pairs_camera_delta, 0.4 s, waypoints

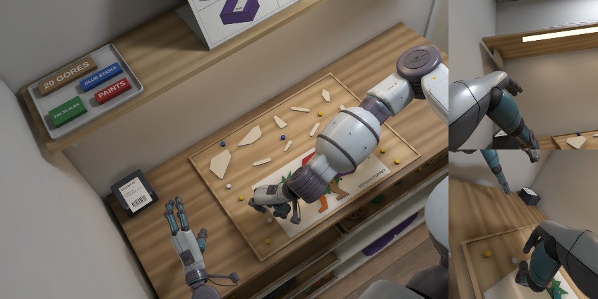R 148 202 1481, 15 54 83, -91 -26 33, 10, tips 24 37 133, 26 79 136, 8 54 92. L -103 205 1375, -2 -54 84, 54 70 46, 119, tips 22 14 152, 30 -130 154, 6 -130 154. Base. Camera 1402, -16 -54 -83

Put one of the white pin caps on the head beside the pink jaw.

R: position x=-1 y=+17 z=+9 rotation rx=-0.1 ry=+0.0 rz=-0.1 thumb thumb_x=+0 thumb_y=+0 thumb_z=+0 index index_x=+0 index_y=+0 index_z=+0 middle middle_x=+0 middle_y=+0 middle_z=+0 | L: position x=+0 y=+0 z=+0 index index_x=+0 index_y=+0 index_z=+0 middle middle_x=+0 middle_y=+0 middle_z=+0 | base forward=+0 left=+0 turn_left=+0.0
